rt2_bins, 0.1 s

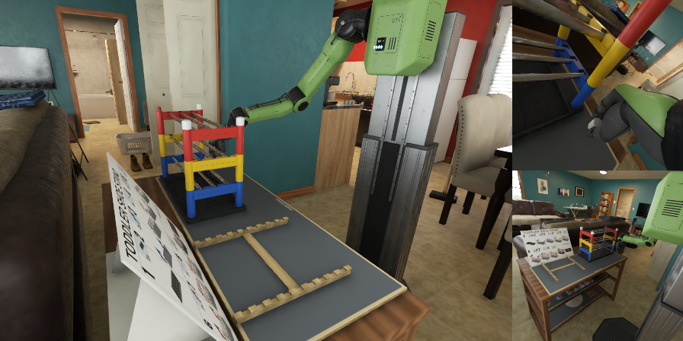R 451 -521 74, -1 -2 -100, 41 -91 1, 15, tips 17 32 125, 21 63 127, 3 60 127, -10 41 66. Base. Camera 1041 479 441, -59 -73 -34, -78 62 3

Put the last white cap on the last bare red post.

0 128 121 144 123 134 125 255 128 128 128 128 128 128 128 128 128 128 128 128 128 128 128
